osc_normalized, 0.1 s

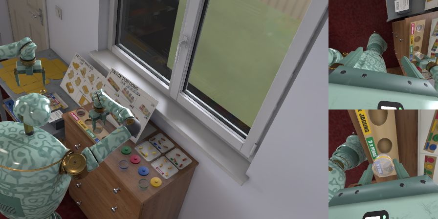R 474 -143 1058, -2 -1 -100, 89 -47 -1, 55. L 339 175 1331, 0 0 -100, 61 -79 0, 110. Base. Camera -742 -743 2404, 74 15 -65, 32 -93 16

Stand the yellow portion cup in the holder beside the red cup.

[0.092, 0.140, -0.008, 0.000, 0.000, 0.000, 0.05, 0.000, 0.000, 0.000, 0.000, 0.000, 0.000, -1.00, 0.000, 0.000, 0.000]
